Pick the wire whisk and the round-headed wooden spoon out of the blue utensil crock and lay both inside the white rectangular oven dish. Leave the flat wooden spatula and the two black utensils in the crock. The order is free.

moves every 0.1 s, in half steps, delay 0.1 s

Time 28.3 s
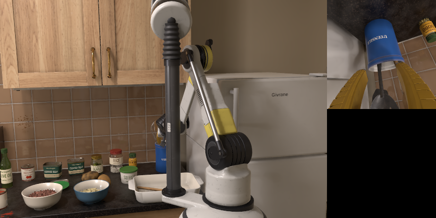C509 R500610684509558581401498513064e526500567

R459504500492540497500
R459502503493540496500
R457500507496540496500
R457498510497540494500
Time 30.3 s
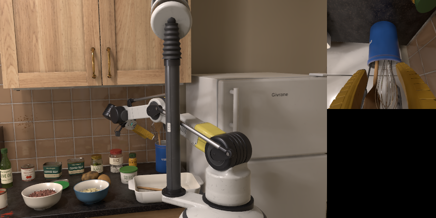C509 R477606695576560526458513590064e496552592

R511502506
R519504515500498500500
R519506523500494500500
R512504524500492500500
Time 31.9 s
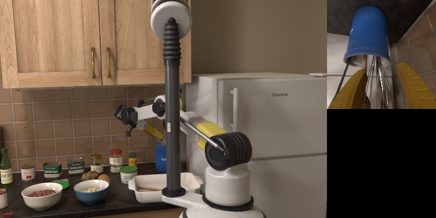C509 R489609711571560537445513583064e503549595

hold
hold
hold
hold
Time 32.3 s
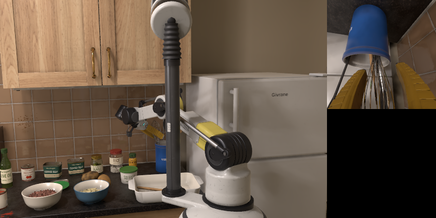C509 R489609711571560538445513583064e503549596

R500500500500500500460
R500500500500500500460
R500500500500500500460
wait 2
R500500500500500500460
R500500500500500500461
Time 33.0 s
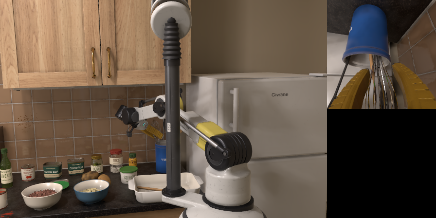C509 R489609711571560538445513583039e503549596

hold
R499498499
R499488499501496501500
R499478496504492502500
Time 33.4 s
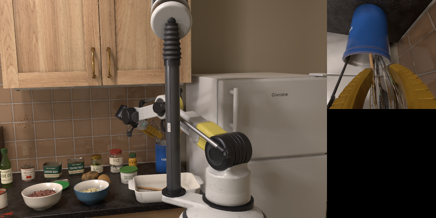C509 R490609711571560538445513582036e503549596

R502470490506488503500
R500466489507486502500
R499468490504488502500
R497472491503490500500
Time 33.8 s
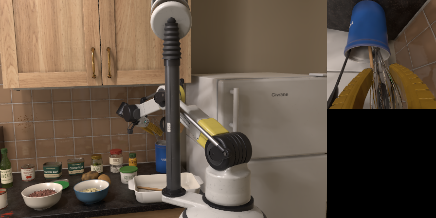C509 R490603710567559545439509578036e505537591

R499484496503494500500
hold
hold
R499500501
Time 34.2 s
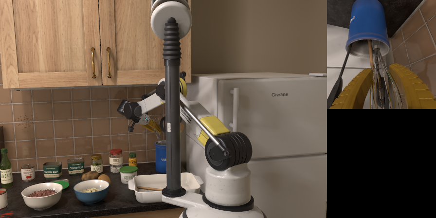C509 R489600708564558550435508575036e507531588

R499496499
R494488500501498499500
R490480498504494496500
R486472494504492493500
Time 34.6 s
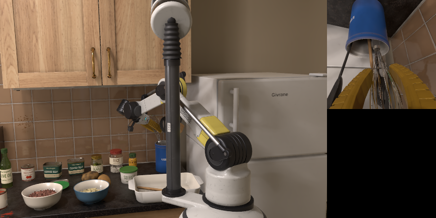C509 R489599709564558550435508575036e506531588

R485466487506492492500
R485456481507490490500
R482448475509484486500
R480444470509482483500
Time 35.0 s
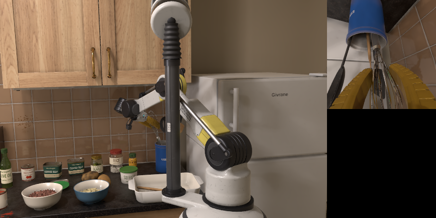C509 R486592706564552556430508571036e506526584

R480444467508480479500
R477448470505478476500
R477452473503476475500
R472460479499474473500
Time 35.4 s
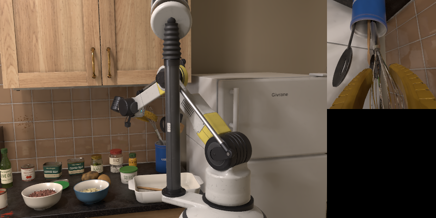C509 R481579699561539569421517559036e507515574

R471468489494474473500
R465478495488474473500
R462484492484474474500
R459488489481476474500
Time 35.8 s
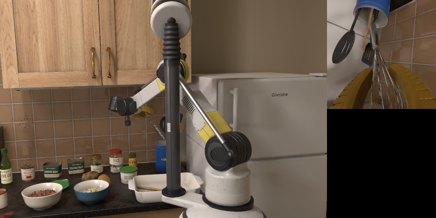C509 R475573697554533577417533544036e507512571

R462492486479480475500
R464498485477482475500
R464504482475482477500
R468508481475482477500
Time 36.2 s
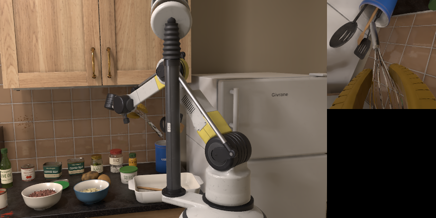C509 R467572695548535580419554525036e506511568

R471514478472484477500
R474518475472486477500
R477522475472486477500
R482524475472486477500
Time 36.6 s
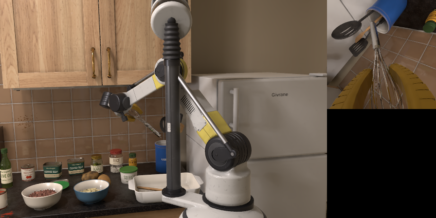C509 R461575690546543578428570504036e505511567

R488526476471486478500
R494526473471488478500
R496524473472488477500
R501524472472488477500
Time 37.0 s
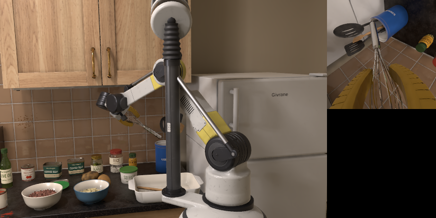C509 R458580685546551573441579482036e504511566

R505522473471488475500
R508520473471490475500
R511518473471490475500
R512518472471490478500
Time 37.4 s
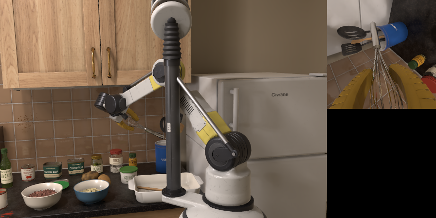C509 R459585679549557566458582461036e503512566

R515514472469490477500
R516512474469490477500
R518512475471490478500
R519512474471490478500
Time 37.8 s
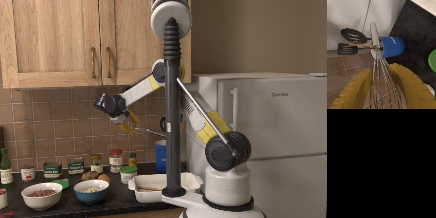C509 R461588673554561558476577441036e503512566

R521510472469490477500
R519510474468490478500
R521512472468490478500
R522516471469488479500
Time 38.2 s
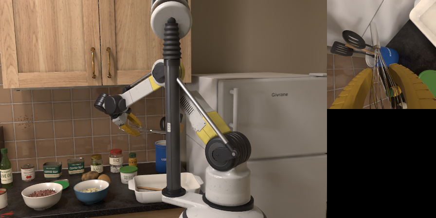C509 R466590667560564547494563422036e503512566

R523518467468488481500
R525522465468488481500
R526528464467488482500
R526538461468486484500
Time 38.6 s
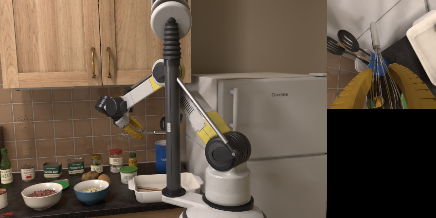C509 R470594661565565540508546412036e503512566

R528546457468486486500
R530558453466484491500
R531570448466484493500
R531578448469484499500
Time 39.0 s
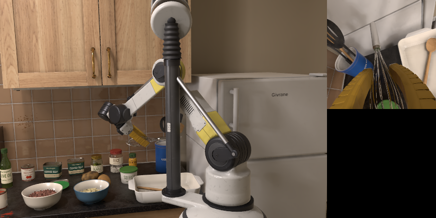C509 R476604652567567532522523405036e503511566

R525580451473484504500
R522574460477486505500
R516566468481490507500
R512554478486494505500
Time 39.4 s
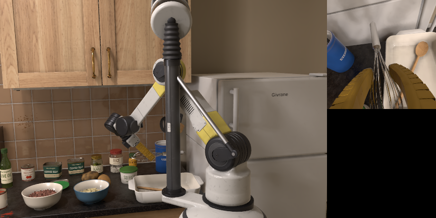C509 R482620642563573527534505406036e504511566

R509542483490496504500
R504522490494498503500
R502508496
hold
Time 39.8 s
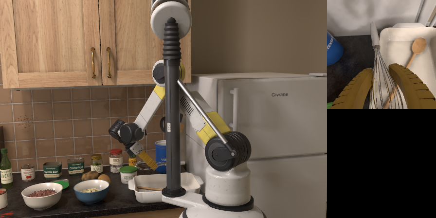C509 R484629638560577523537499407036e503513568

hold
R505512482501498501500
R508524465503496503500
R510534455506496503500
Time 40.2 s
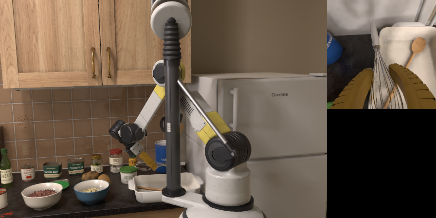C509 R484631636559577524538500407036e503512566

R510540458504498504500
R508546465503498503500
R505550470
R503552477500500503500
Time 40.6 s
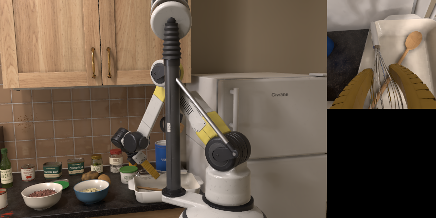C509 R486640628556578528540504409036e500514566

R503552486500500503500
R503542492
R500534494
R499518499
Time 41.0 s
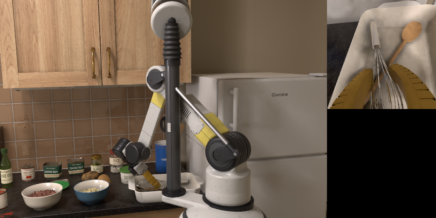C509 R487649625555578529540505409036e496519568

hold
hold
hold
hold
